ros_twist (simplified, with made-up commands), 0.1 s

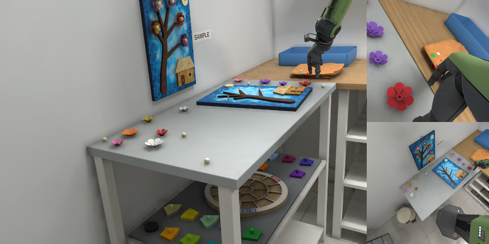R -26 -681 54, 0 0 -100, 0 -100 0, 42, tips 15 8 124, 15 86 125, 6 44 74, -10 40 66. Base. Camera 487 773 379, 3 -95 -32, -100 0 -10

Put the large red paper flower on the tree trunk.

twist: {linear: {x: 0.000, y: 0.000, z: 0.000}, angular: {x: 0.00, y: 0.00, z: 0.00}}
gripper: {position: 0.042}
thumb: {thumb_x: 0.000, thumb_y: 0.000, thumb_z: 0.000}
index: {index_x: 0.000, index_y: 0.000, index_z: 0.000}
middle: {middle_x: 0.000, middle_y: 0.000, middle_z: 0.000}
ring: {ring_x: 0.000, ring_y: 0.000, ring_z: 0.000}
cmd_vel: {linear: {x: 0.000, y: 0.000}, angular: {z: 0.07}}
